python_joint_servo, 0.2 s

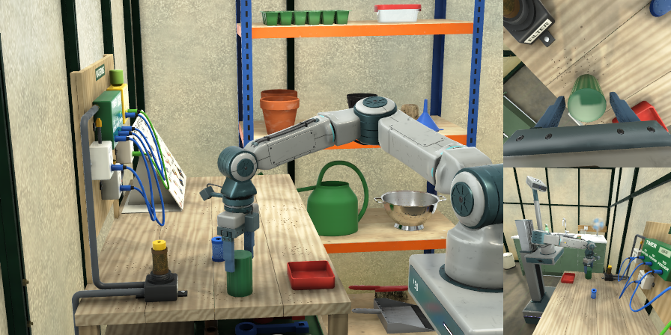R joints 75 76 80 102 -78 78 -123, 523 -242 79, 0 -1 -100, -53 -85 1, 76. Torso joints 552. Base. Camera 578 1206 650, -6 -97 -24, -100 6 -2
arm.servo_j([1.302, 1.322, 1.395, 1.772, -1.369, 1.359, -2.151])
arm.gripper.move(0.076)
torso.move(0.552)
base.move(0.000, 0.000, 0.000)

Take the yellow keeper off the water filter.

arm.servo_j([1.316, 1.279, 1.448, 1.770, -1.330, 1.390, -2.161])
